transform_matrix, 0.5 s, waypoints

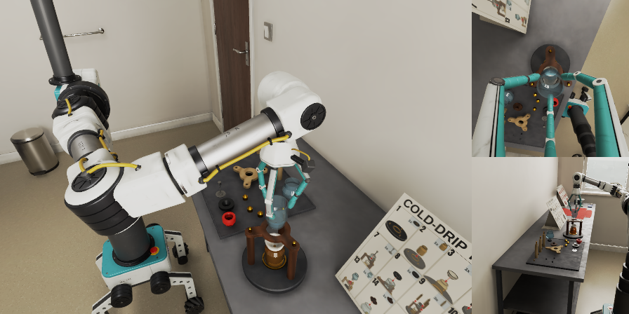R 470 -539 998, 0 0 -100, -97 24 0, 51, tips 0 -31 199, 27 16 199, -29 16 200. Base. Camera 230 -982 1497, 25 78 -57, 94 -34 -5
matrix: -0.244 -0.970 -0.002 0.470 -0.970 0.244 0.000 -0.539 0.000 0.002 -1.000 0.998; gripper: 0.051; thumb: 0.000 -0.031 0.199; index: 0.027 0.016 0.199; middle: -0.029 0.016 0.200
base: 0.000 0.000 0.000

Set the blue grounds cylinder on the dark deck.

matrix: -0.244 -0.970 0.000 0.470 -0.970 0.244 -0.004 -0.539 0.003 -0.001 -1.000 0.986; gripper: 0.037; thumb: 0.000 -0.011 0.194; index: 0.002 0.001 0.191; middle: -0.001 -0.002 0.190
